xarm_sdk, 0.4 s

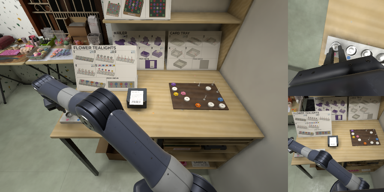R 514 519 73, 22 9 -97, 40 -92 1, 16. Base. Head -6 45. Camera 22 147 632, 70 -7 -71, -10 -99 0
arm.set_servo_cartesian([513.9, 518.6, 73.3, 179.7, -14.0, 23.8])
arm.set_gripper_position(125)
base.move(0.0, 0.0, 0.0)
head.move(-6.0, 45.1)

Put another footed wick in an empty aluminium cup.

arm.set_servo_cartesian([518.7, 456.0, 113.9, 180.2, -13.0, 21.0])
base.move(0.0, -0.1, 0.0)
